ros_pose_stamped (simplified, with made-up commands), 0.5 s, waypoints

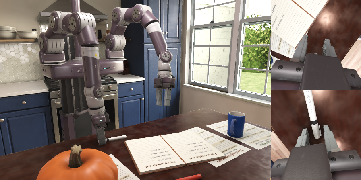R 405 -114 16, 2 7 -100, 96 -28 0, 38. L 494 179 145, 20 -26 -94, -98 -9 -18, 40. Camera 1151 -475 421, -78 58 -22, 60 80 -2
right_pose: {position: {x: 0.4052, y: -0.1143, z: 0.0159}, orientation: {x: -0.800, y: -0.599, z: -0.032, w: 0.022}}
right_gripper: {position: 0.0379}
left_pose: {position: {x: 0.4936, y: 0.1793, z: 0.1451}, orientation: {x: 0.720, y: -0.673, z: 0.166, w: 0.028}}
left_gripper: {position: 0.0400}

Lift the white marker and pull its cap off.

right_pose: {position: {x: 0.4059, y: -0.1137, z: 0.0167}, orientation: {x: -0.800, y: -0.598, z: -0.031, w: 0.023}}
right_gripper: {position: 0.0000}
left_pose: {position: {x: 0.4686, y: 0.1058, z: 0.1446}, orientation: {x: 0.675, y: -0.728, z: 0.116, w: 0.041}}
